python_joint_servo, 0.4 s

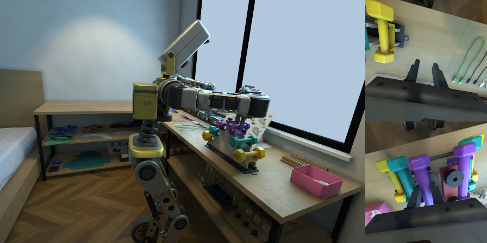R joints 89 32 -83 97 -86 90 -123, 447 -83 204, -2 13 -99, -15 98 13, 24. L joints 105 60 -107 109 -84 84 -124, 419 270 182, 0 0 -100, -14 99 0, 32. Torso joints 407. Base. Camera -147 -930 471, 29 92 -25, 96 -28 8
right.servo_j([1.553, 0.553, -1.448, 1.698, -1.501, 1.573, -2.143])
right.gripper.move(0.024)
left.servo_j([1.839, 1.046, -1.870, 1.907, -1.465, 1.462, -2.165])
left.gripper.move(0.032)
torso.move(0.407)
base.move(0.000, 0.000, 0.000)

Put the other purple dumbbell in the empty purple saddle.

right.servo_j([1.537, 0.556, -1.457, 1.704, -1.516, 1.558, -2.143])
right.gripper.move(0.000)
left.servo_j([1.839, 1.047, -1.870, 1.908, -1.465, 1.462, -2.164])
